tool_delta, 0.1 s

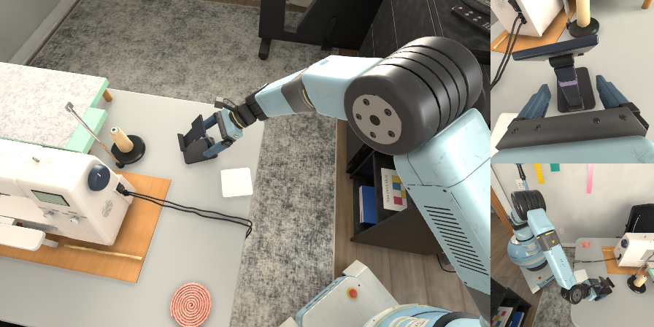R -116 700 444, -79 57 -22, -27 0 96, 88. Camera 753, 1 89 46, 100 -2 0

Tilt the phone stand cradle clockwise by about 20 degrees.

R502500499500500500500
